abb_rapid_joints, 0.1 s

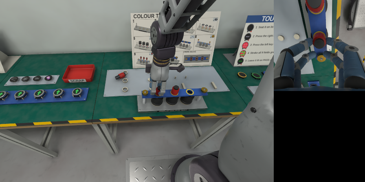R joints -12 12 135 0 33 -163, 651 75 121, 0 0 -100, -100 8 0, 27, tips 18 -21 147, 18 22 146, -18 17 145, -18 -16 145. Torso joints 384. Base. Head -4 51. Camera 298 185 546, 63 -4 -78, -7 -100 0
MoveAbsJ [-11.9,12.2,134.9,0.0,32.9,-163.4], vmax, fine, tool0;
g_MoveTo 26.8;
Set_thumb [18.4,-21.0,146.5];
Set_index [18.4,21.8,146.5];
Set_middle [-18.4,16.7,144.7];
Set_ring [-18.4,-16.0,144.6];
Set_torso [384.1];
Set_base [0.0,0.0,0.0];
Set_head [-3.8,50.8];

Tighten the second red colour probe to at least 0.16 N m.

MoveAbsJ [-11.5,12.6,134.3,0.1,33.0,-152.3], vmax, fine, tool0;
g_MoveTo 11.1;
Set_thumb [18.4,-11.6,142.8];
Set_index [18.4,6.8,142.5];
Set_middle [-18.4,8.7,142.7];
Set_ring [-18.4,-8.0,141.6];
